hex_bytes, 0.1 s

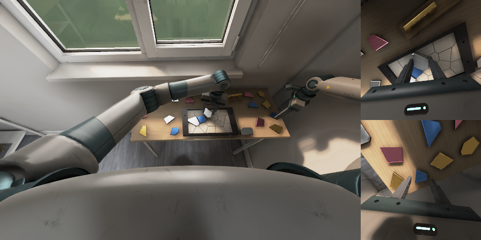R 625 658 397, 0 100 0, 54 0 84, 64. L 177 651 405, 0 100 0, 96 0 -29, 51. Base. Camera 699, 0 88 47, 100 0 0

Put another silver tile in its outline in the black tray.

8068008498008008007F680080083C800800800AE9800800800
